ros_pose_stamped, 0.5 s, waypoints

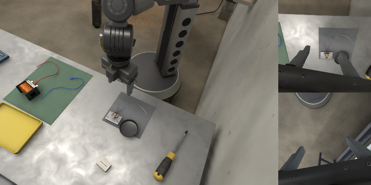R 454 54 194, 0 0 -100, 0 100 0, 110. L 452 601 123, -1 -1 -100, -55 83 0, 75. Camera 549 982 651, -23 -52 -82, -94 32 7
right_pose: {position: {x: 0.4544, y: 0.0536, z: 0.1937}, orientation: {x: 0.000, y: 1.000, z: 0.000, w: 0.000}}
right_gripper: {position: 0.1100}
left_pose: {position: {x: 0.4521, y: 0.6015, z: 0.1227}, orientation: {x: 0.290, y: -0.957, z: 0.002, w: 0.004}}
left_gripper: {position: 0.0750}

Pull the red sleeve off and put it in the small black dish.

right_pose: {position: {x: 0.4541, y: 0.0536, z: 0.1939}, orientation: {x: 0.000, y: 1.000, z: 0.000, w: 0.000}}
left_pose: {position: {x: 0.4694, y: 0.6303, z: 0.0675}, orientation: {x: 0.383, y: -0.924, z: -0.001, w: -0.001}}
